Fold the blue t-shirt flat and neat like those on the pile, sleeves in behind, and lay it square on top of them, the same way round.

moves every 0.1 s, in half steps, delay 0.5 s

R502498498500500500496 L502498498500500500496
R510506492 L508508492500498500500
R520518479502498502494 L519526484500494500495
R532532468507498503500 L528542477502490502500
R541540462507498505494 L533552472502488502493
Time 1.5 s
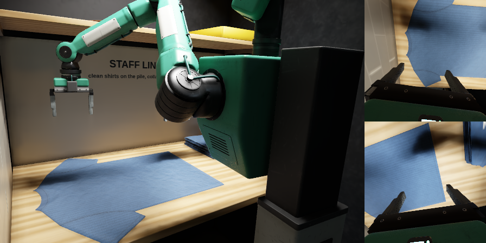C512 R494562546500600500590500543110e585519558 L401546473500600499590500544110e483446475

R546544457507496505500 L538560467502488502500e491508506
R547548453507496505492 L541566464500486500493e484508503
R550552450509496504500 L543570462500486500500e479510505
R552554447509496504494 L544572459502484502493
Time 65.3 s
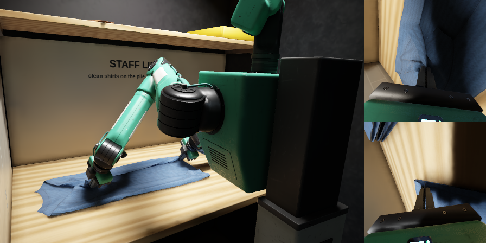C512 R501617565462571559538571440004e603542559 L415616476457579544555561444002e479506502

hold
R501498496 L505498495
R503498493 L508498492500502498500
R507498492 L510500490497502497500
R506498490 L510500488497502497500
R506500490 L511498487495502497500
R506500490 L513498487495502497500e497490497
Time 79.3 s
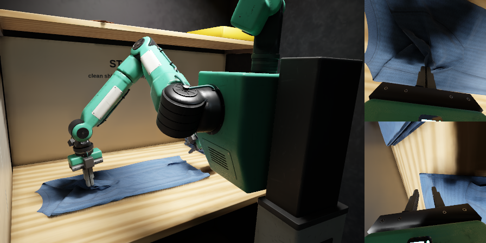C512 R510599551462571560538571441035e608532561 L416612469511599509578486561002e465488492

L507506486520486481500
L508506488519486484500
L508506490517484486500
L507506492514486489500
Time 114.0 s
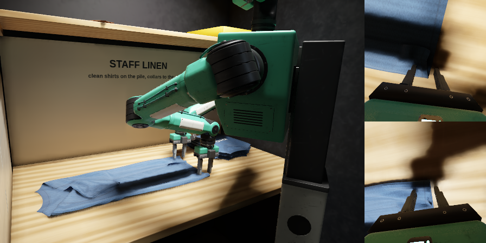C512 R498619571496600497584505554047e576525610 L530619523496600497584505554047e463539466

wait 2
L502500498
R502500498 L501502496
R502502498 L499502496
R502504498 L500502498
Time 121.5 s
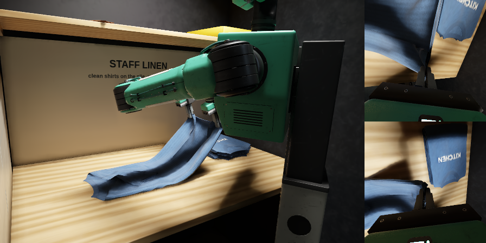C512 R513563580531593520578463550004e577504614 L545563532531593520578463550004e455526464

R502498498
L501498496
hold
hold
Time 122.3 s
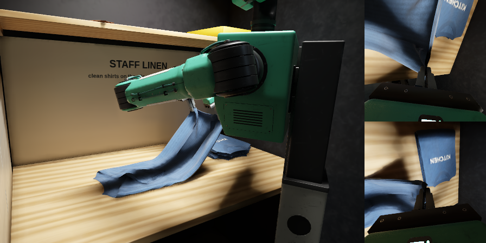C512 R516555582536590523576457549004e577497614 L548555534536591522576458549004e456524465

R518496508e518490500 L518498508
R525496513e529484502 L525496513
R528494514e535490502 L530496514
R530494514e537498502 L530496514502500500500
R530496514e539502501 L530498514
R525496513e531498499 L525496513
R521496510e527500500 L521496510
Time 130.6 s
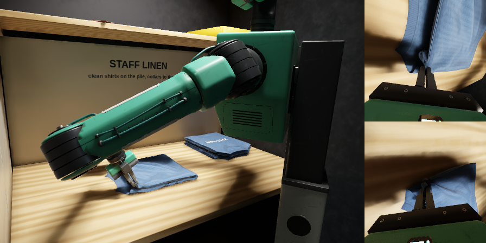C512 R425614529534586538578452540004e490530529 L457615481543586527573449546004e444545375

hold
hold
R504496501500500500514 L502496502500500500514
R504496501500500500516 L502496502500500500516
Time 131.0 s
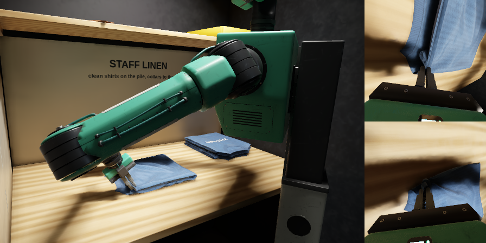C512 R423616528531587539579454540004e490530527 L455616479545585529572447545004e444545374

hold
R504494499 L502496500
R501488496 L497490497
R498482492 L492484493
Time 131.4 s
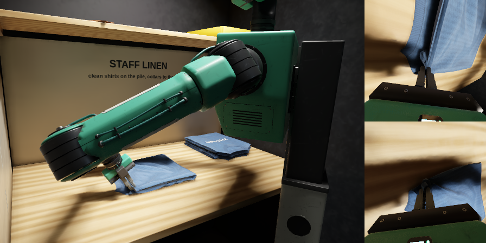C512 R423616528530587539579454540007e490530527 L455617479545585528572447546008e444545374

R495474487 L488474490
R493466485498500502514 L483466489498500502514
R490456484488498509500 L481456488492500512500
R491452486477496515516 L481452490485500524524
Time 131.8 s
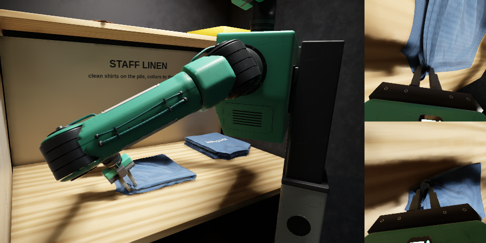C512 R423615528530587539579454540020e489530527 L454616479545585528572447546020e444544374

R491456498471496519500 L489456496482500529500
R493470504471496519500 L498466500482500529500
R495484505480498513500 L502482502487500517500
L502492500495500507500
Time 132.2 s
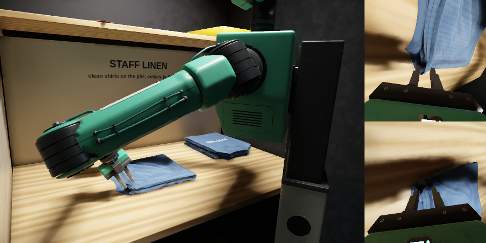C512 R420610525529588538580455541034e489528525 L451611477543586528572449546034e443542372

hold
hold
R504496501e501512496
Re505532497
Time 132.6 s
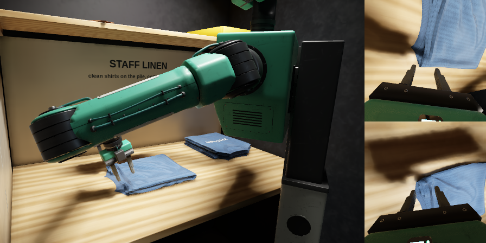C512 R418603524517596522583474550050e490519543 L449603476525595517580470551050e440535373

Re510546498 L503498503
Re511550493
Re512550489
Re511550485
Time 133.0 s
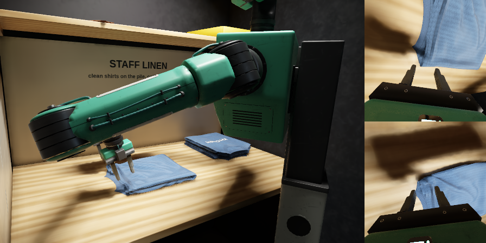C512 R418602524516597520583476550050e491519546 L449603475524596516581471552050e439534374

Re510550481
Re512548479
Re511544475
R502498500e512542471
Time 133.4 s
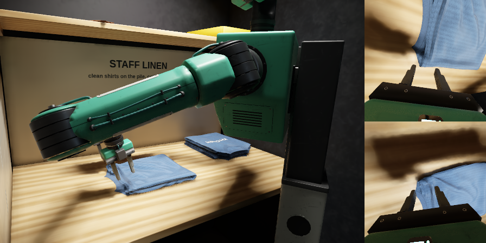C512 R418602524516597520583476550050e494529546 L449603476524596516581471551050e439534374

Re509538467
Re510538463
Re508534463
Re505524468
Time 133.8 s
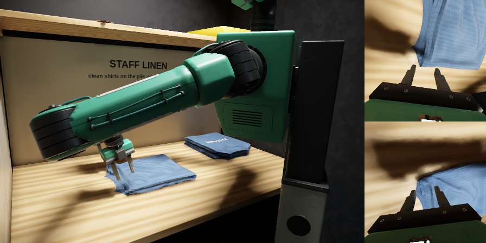C512 R418602524516597520583476550050e497539544 L449603476525596516581471551050e439534374

hold
R502498502
hold
hold
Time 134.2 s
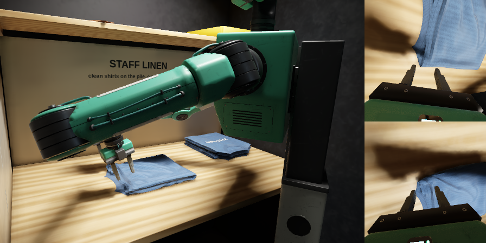C512 R418602524516597520583476550050e499548537 L449603476524596516581471551050e439534374

R504498501500500502500 L502500500
R504508501497500503500 L504508501497500503500
R506520501493500504505 L504520501495500507500
R506528501491500504500e507502515 L505528503492500512500
R507532503489498507500e509502523 L505532503492500512503
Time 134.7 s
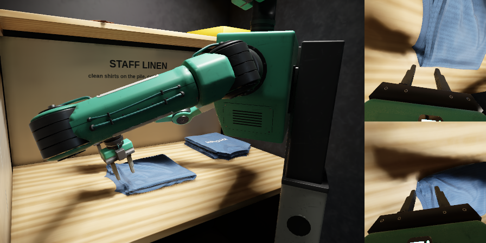C512 R418602524516597520583476550050e500549536 L449603476524596516581471551050e439534374

R507534505487500507500e510502525 L505534505490502512500
R509536502487500507504e511506522 L505536503491500514500
R506530501489500507500e508506517 L505530503492500512500
R504524499491500504500e508506507 L506524501494500510500
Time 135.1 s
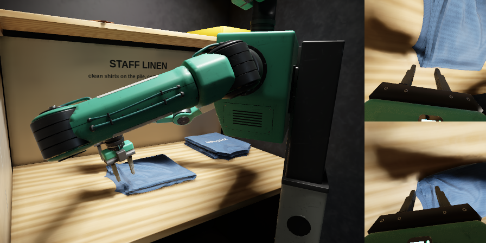C512 R418605524515597518583478551055e501551537 L449605476522596514581473552050e439535376

R504512501e504506499 L504512501
Re501502494
hold
L502498502
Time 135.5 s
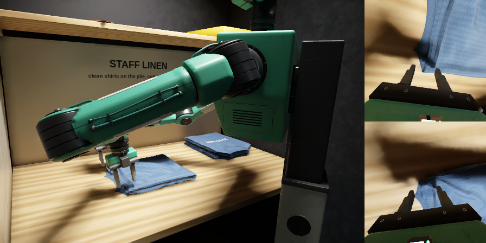C512 R419612525510599510584486553059e504552542 L449612476513599508583484553053e439537380

hold
hold
R502500500
hold
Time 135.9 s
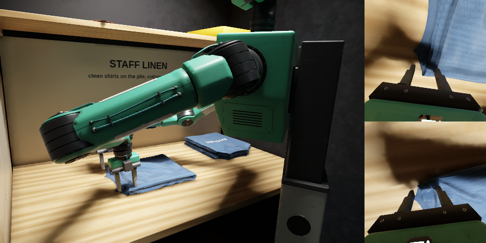C512 R419616525509599506584490553059e505554544 L450616477509599505584489554053e439539383

R502498502
hold
hold
hold
R502502500 L502502500
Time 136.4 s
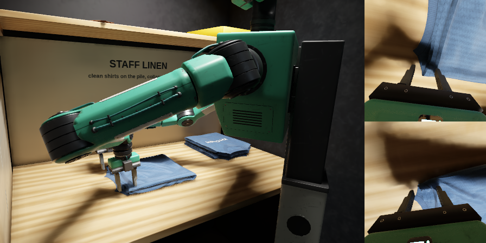C512 R419616524509599506584489553059e505554543 L450616477509599506584489553053e439539383

R502512500 L502510500
R502518500 L502518500
R502520502 L502518500
R502516500 L502514500
R504510499 L502508500
R504504499 L502506502
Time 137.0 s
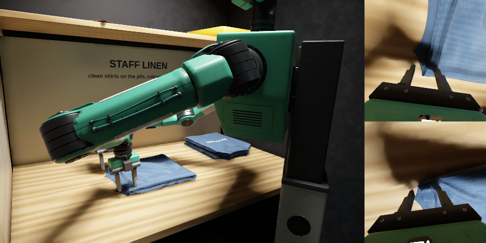C512 R419617524509599506584490553059e505554543 L450616477509599506584489553053e439539383

R504504501
R502504502 L502502502
R502504502
L502502500
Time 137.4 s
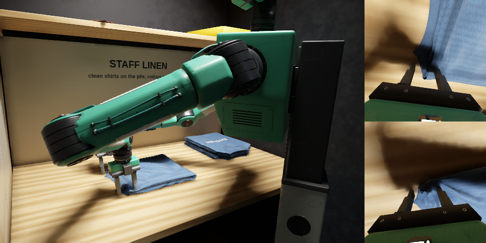C512 R419621524509599506584489553059e505554541 L450620476510599506584489553053e440541383

hold
L502502502
R504504501 L502504502
hold
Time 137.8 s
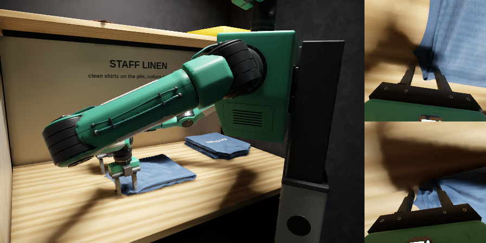C512 R419622525509599506584489553059e504554541 L450621477510599506584489553053e440541383

hold
hold
hold
R504502501500500500496 L502502502500500500497
R505504503502500498500 L504504501502500498500
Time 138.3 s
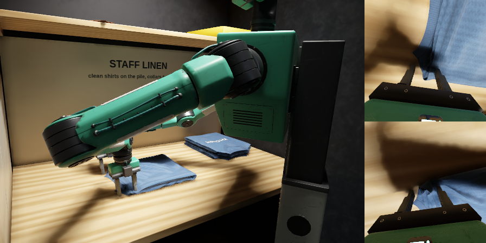C512 R419622524509599506584489553059e504554541 L450621477510599506584489553053e440541383

R507504503501500496496 L504504501503500495497
R507504503503500495500 L504504501505500493500
R507504503503500495500 L504504501503500495500
R505506503503500495500 L504504501503500495500
R505506503
hold
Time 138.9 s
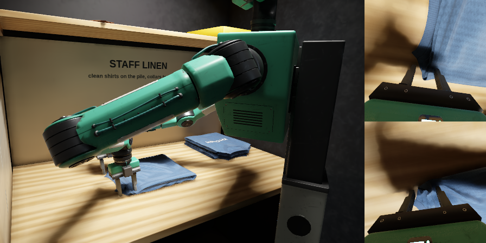C512 R419622525511599507584487553051e504553540 L450621477512599507584486553047e440542383

R505506503
hold
hold
R507504503500500498495 L504506501500500498496
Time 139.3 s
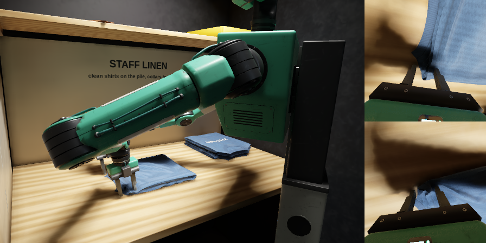C512 R419622525514599509583484553051e502552538 L450621477515598510583482553047e440542381

R507506505 L507504503498500500500
R509504504500500498494 L509504504500500500497
R510504506502500498500 L509502504
R510502506502500498496 L507502503502500498496
R510504506503500495500 L507502505501500496500
R509502504503500495496 L507502505501500496496
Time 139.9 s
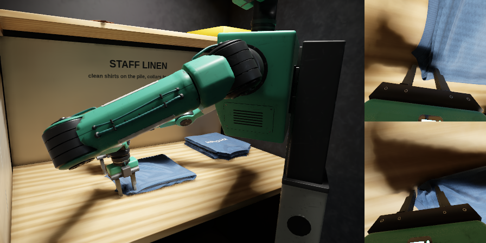C512 R420622525514599509583484553046e502552539 L450621477515598509583482553043e440542382

R509504504 L509502504503502495500
R509504504501502496495 L507502505503502497496
R510502506503502495500 L509502504503500497500
R510502506503500495496 L507502505502500498497
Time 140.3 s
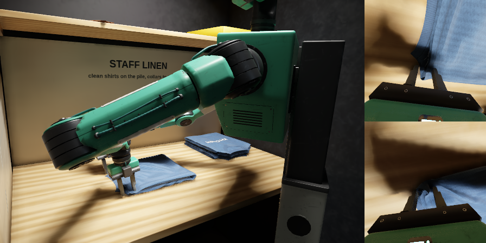C512 R420622525515598510583482553039e503552539 L451621477515598510583482553036e441542382

R510502506 L507502503
R509502504500500500495 L507502505500500500496
R510502506 L509502504
R510502506500500500495 L509502502500500500496
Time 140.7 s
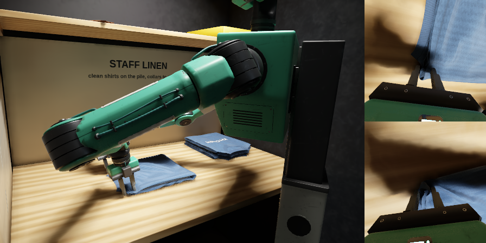C512 R421622526518598511582479553031e501551537 L452621478518598512583479552029e441543381

L507502503
R507504505500500500495 L507502503500500500495
R509504504 L509502502
R510504506500502500492 L509504502498500500492
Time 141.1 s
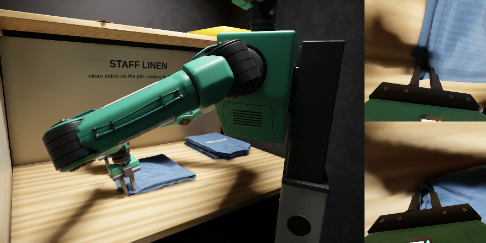C512 R422622526520597513582477553023e502551538 L452621478519597512582477552023e441543381

R510502506500502500492 L509502504498502500492
R508504507500500500494 L507504503500502500495
R505504505500500500495 L504504501500500500495
hold
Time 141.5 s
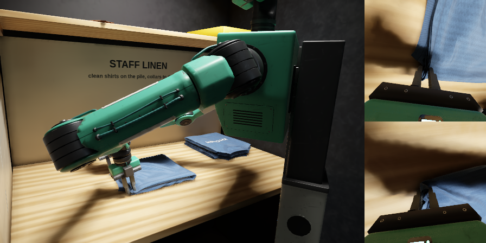C512 R423621527520597513582477553016e503552539 L453621479519597513582477552016e441543381

hold
hold
hold
L504504499
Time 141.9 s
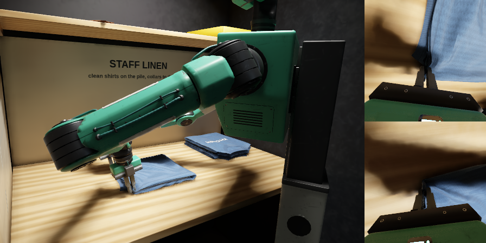C512 R424621527520597513582476552008e503552540 L454620479519597513582477552007e441543382

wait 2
R508486510497500505500 L512490506497500503500
R516470517494500510500 L521476512495500507500
R523460521492500512500 L526464517494502510500
R527456519492500512500 L527456519492502510500
R529452518492502512500 L526452517492502510500
R529450518492502512500 L524452517492500512500
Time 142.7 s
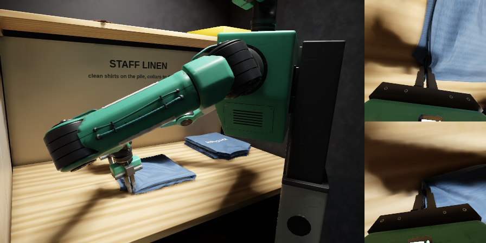C512 R424621527520597513582476552008e503552540 L454620479519597513582477552007e441543382

R529448520492502512500e537510545 L525448519492500512500
R530446522492502512500e538510541 L527446519492502512500
R530444524490504512500 L527444519491504514500
R530448522492504512500 L525446519491504514500
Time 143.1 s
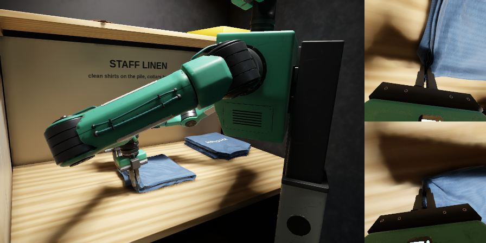C512 R428613531511599507583486553007e512556555 L459613483512599507584486553006e439541388

R520466514496502509500 L517466513
L507488505
R502498498 L500498498500500500500
hold
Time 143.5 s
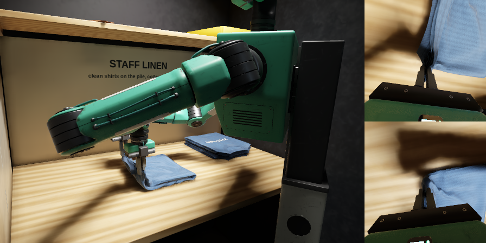C512 R433603535504600503585496553007e519558563 L463603486505600503585494553006e437538394

hold
L504500499
hold
L504502499
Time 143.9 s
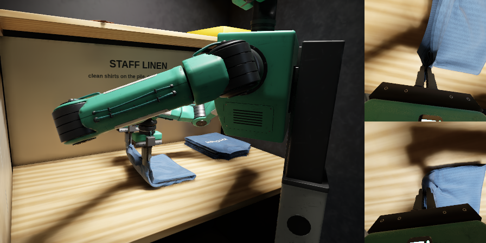C512 R437596538497600499586503551007e525559569 L466596489498600499586502551006e435535401

hold
hold
hold
R515470511495504507500 L508470508495504507500e492478528
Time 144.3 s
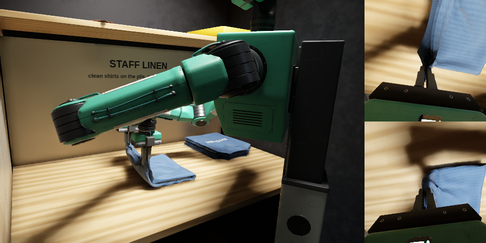C512 R437596538497600499586503551007e525559569 L466596488498600499586502551006e435535401

R528442523493508514500e534482552 L513440520493508514500
R539432536491514516500e547478563 L516428527489514517500
R540434542489516517500e553488554 L515434529489516517500
R538436543489518517500 L507436529492518518500
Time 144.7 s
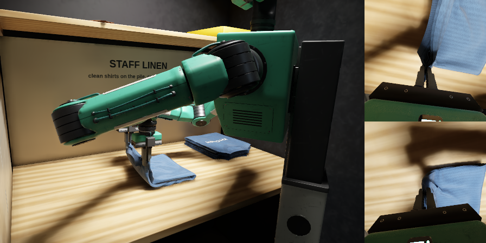C512 R437596538498600499586503551007e525559569 L466596488498600499586502551006e435535401

R538436543492518518500 L502436528492518518500
R536436543494520518500 L498436529492520518500e495424559
R534436544494522518500 L496436530494520520500e496404556
R532438542494522518500 L492436530494520520500e502398553
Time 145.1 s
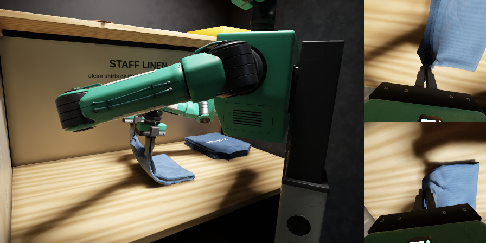C512 R443586543488599494588513545007e531556577 L468585492489599494589513545006e434529410

R529442539494520520500 L490438529496520517500e506410546
R525442538496520519500 L486440528496520517500e510418537
R523444538496520519500 L484442528496520519500e513412532
R520444536498520519500 L480444531498522519500e517424531
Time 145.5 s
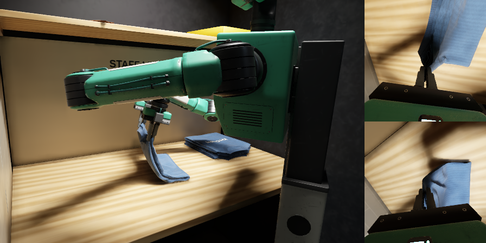C512 R451571554472596491591529529007e546555588 L468571500472596491591529529006e433512426

R520448536498522517500 L477446534498522519500e515444523
R517448537500522516500 L475448534500522518500e511458514
R515452538500522516500 L472452533500522518500e510464510
R514454534500522516500 L471454535502522516500e510466508
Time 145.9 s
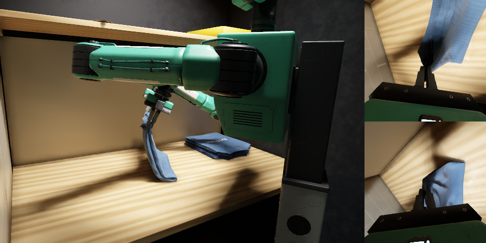C512 R456559562458590493589543515007e556554594 L465558506459591493590542515006e435493435

R512456534502522516500 L471454535502520516500
R511458530502520516500 L471458533502520516500
R508462529501518514500 L470462531501520514500
R508464525503518514500e506500501 L472466529503518514500
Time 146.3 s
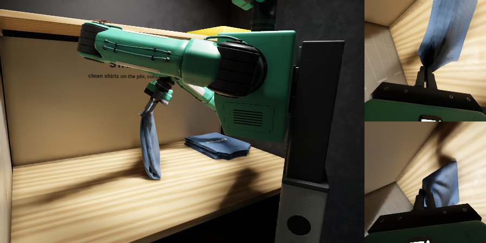C512 R460548571446584499584554500007e563552597 L460548514446584500584554500005e438482438

R505468521503516512500 L473468526503516512500
R505480511502510508500 L485480514502510508500
hold
L502498498
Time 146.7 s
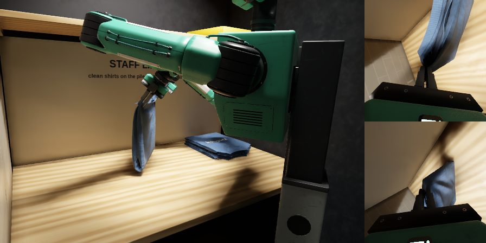C512 R462540578438578508577563489007e568550599 L454540522438578509577562488005e439476439

hold
hold
hold
R499498494 L501496496
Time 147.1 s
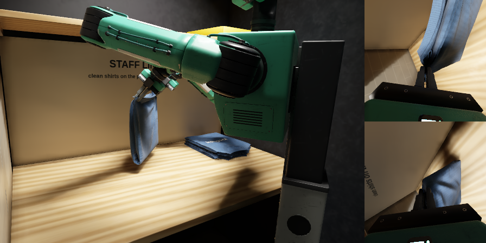C512 R463536581434574514572567484007e569550599 L450536526435575514573567483005e440474439

L501496494
R499496494 L499496494
hold
hold
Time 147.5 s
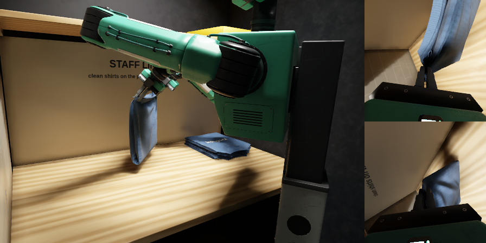C512 R463536581434574514572567484007e569550599 L450536526435574514573567484005e440474439

hold
hold
hold
hold
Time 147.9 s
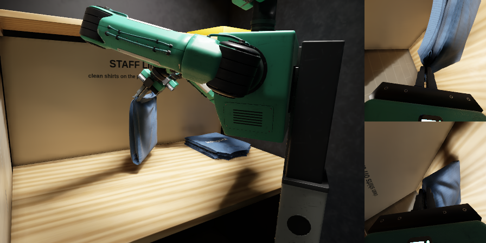C512 R462536581434574514572567484007e568550599 L450536526435574514573567484005e440474439

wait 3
R493494504501500504500 L494494501501500504500
R484488510501500506500 L485488507501500506500
R476484513502500510500 L479484515502498510500
R471482517503500512500 L473484518503498512500
R469480519503500512500 L473484518503500512500
R471480519503498512500 L473484516503500512500
